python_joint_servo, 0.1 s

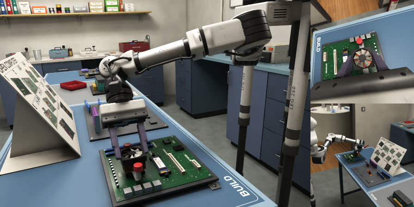R joints -63 105 107 87 108 94 -119, 756 348 64, -7 64 -77, 99 10 0, 54. Torso joints 639. Base. Camera 805 847 335, -21 -93 -30, -97 23 -5
arm.servo_j([-1.091, 1.840, 1.859, 1.519, 1.894, 1.644, -2.081])
arm.gripper.move(0.054)
torso.move(0.639)
base.move(0.000, 0.000, 0.000)

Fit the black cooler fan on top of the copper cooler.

arm.servo_j([-1.093, 1.841, 1.861, 1.524, 1.893, 1.642, -2.086])
arm.gripper.move(0.069)
